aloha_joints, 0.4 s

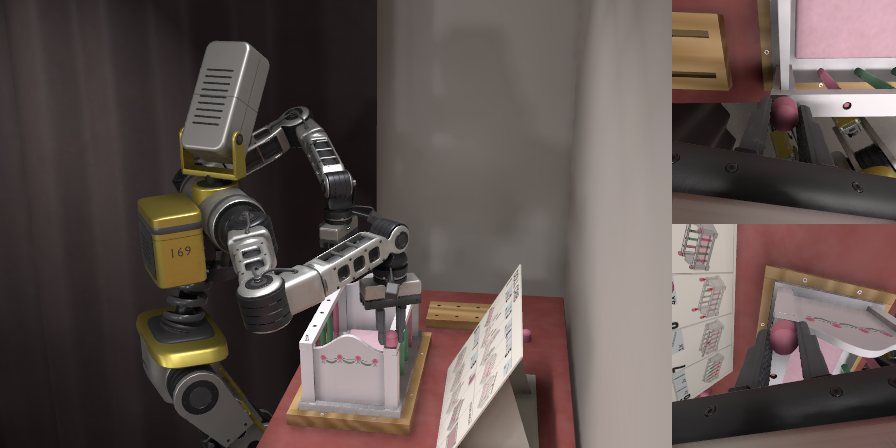R joints 100 108 -90 127 -87 100 -61, 252 -440 195, 0 0 -100, -98 19 0, 26. L joints 114 0 -103 104 111 -72 48, 306 -73 194, 1 0 -100, -76 -65 0, 26. Torso joints 371. Base. Camera -431 -1801 951, 37 87 -32, 92 -40 -3
[1.989, 0.006, -1.802, 1.817, 1.933, -1.264, 0.844, 0.24, 1.751, 1.891, -1.566, 2.210, -1.513, 1.745, -1.058, 0.23, 0.371, 0.000, 0.000, 0.000]

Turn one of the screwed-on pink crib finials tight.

[1.903, 0.023, -1.732, 1.822, 1.852, -1.344, -0.036, 0.00, 1.734, 1.890, -1.558, 2.209, -1.513, 1.737, -0.204, 0.00, 0.371, 0.000, 0.000, 0.000]
